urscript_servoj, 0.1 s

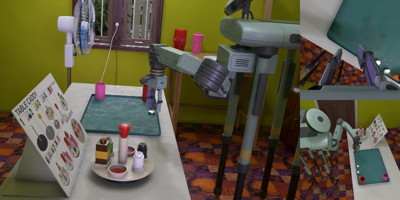R joints -76 109 68 141 61 89 -104, 498 -5 901, 0 1 -100, 57 -82 -1, 45. Torso joints 592. Base. Camera 606 1415 1401, -6 -95 -31, -100 4 7
servoj([-1.3204, 1.8970, 1.1799, 2.4660, 1.0684, 1.5578, -1.8158])
rq_move(160)
set_torso([0.592])
set_base([0.000, 0.000, 0.0000])

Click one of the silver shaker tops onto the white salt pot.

servoj([-1.1199, 1.8979, 1.2170, 2.4655, 1.0971, 1.5284, -1.8741])
set_base([0.000, 0.000, 0.0001])
